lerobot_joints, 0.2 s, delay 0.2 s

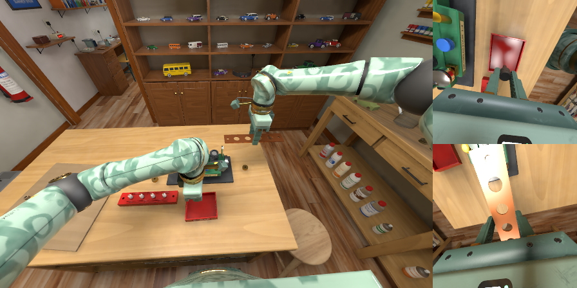R joints 109 30 -115 85 -101 88 -64, 527 -177 208, -1 0 -100, 100 -3 -1, 45. L joints 60 20 -73 115 111 -134 44, 350 45 123, 0 1 -100, -100 3 0, 22. Torso joints 393. Base. Camera 128 -5 592, 69 -5 -72, -7 -100 0
{"right_j1.pos": 108.8, "right_j2.pos": 29.6, "right_j3.pos": -115.3, "right_j4.pos": 84.6, "right_j5.pos": -100.7, "right_j6.pos": 87.6, "right_j7.pos": -64.0, "right_grip.pos": 41, "left_j1.pos": 60.0, "left_j2.pos": 20.1, "left_j3.pos": -73.4, "left_j4.pos": 114.5, "left_j5.pos": 110.7, "left_j6.pos": -134.0, "left_j7.pos": 43.8, "left_grip.pos": 20, "t1.pos": 393.4, "forward.pos": 0.0, "left.pos": 0.0, "turn_left.pos": 0.0}

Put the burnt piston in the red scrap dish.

{"right_j1.pos": 108.8, "right_j2.pos": 29.5, "right_j3.pos": -115.3, "right_j4.pos": 84.6, "right_j5.pos": -100.7, "right_j6.pos": 87.6, "right_j7.pos": -64.0, "right_grip.pos": 32, "left_j1.pos": 53.1, "left_j2.pos": 20.3, "left_j3.pos": -73.0, "left_j4.pos": 114.4, "left_j5.pos": 103.2, "left_j6.pos": -133.1, "left_j7.pos": 40.9, "left_grip.pos": 0, "t1.pos": 393.7, "forward.pos": 0.1, "left.pos": 0.1, "turn_left.pos": 0.0}
